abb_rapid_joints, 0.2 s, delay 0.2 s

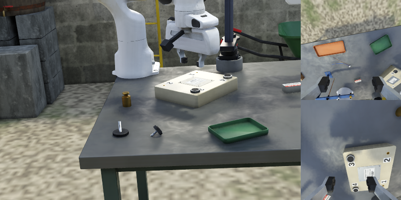R joints 22 4 18 147 -3 30 80, 404 -70 142, 0 -1 -100, -61 -79 1, 59. L joints 4 5 3 117 0 58 7, 623 293 300, 0 0 -100, 0 -100 0, 80. Camera 1753 177 504, -91 -26 -33, -25 97 -8
T_ROB_R: MoveAbsJ [21.5,3.9,18.3,147.0,-2.9,29.6,80.0], vmax, fine, tool0;
T_ROB_R: g_MoveTo 58.5;
T_ROB_L: MoveAbsJ [3.6,5.0,3.2,117.1,-0.4,57.9,7.0], vmax, fine, tool0;
T_ROB_L: g_MoveTo 80.0;

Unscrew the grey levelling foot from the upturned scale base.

T_ROB_R: MoveAbsJ [22.2,7.0,18.1,147.4,-4.5,25.9,82.9], vmax, fine, tool0;
T_ROB_R: g_MoveTo 55.6;
